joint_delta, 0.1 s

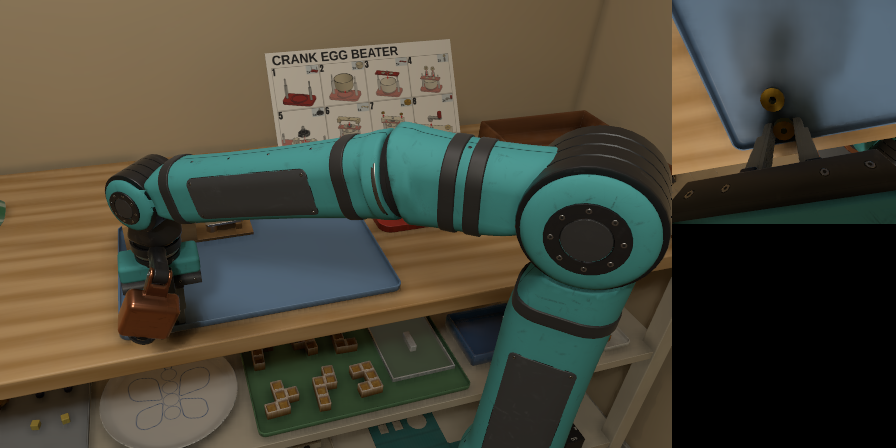R joints -52 -7 116 0 70 -134, 378 399 18, 0 0 -100, 9 -100 0, 27. Camera -332 316 662, 80 -20 -57, -22 -97 3

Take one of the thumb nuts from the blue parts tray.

R506493492500514494488
